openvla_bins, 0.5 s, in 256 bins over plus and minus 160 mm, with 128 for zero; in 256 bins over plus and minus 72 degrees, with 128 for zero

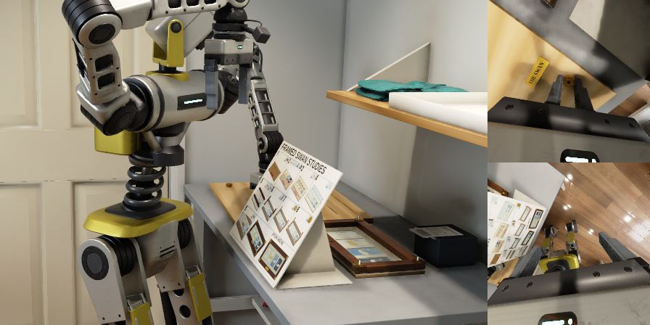R -31 -124 1426, -3 98 20, -50 16 -85, 110. L 74 147 2104, -2 98 20, -82 10 -56, 22. Base. Camera 600, 3 -98 -20

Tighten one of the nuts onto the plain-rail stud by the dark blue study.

128 128 128 128 128 128 255 141 101 122 127 129 127 29 128 128 128
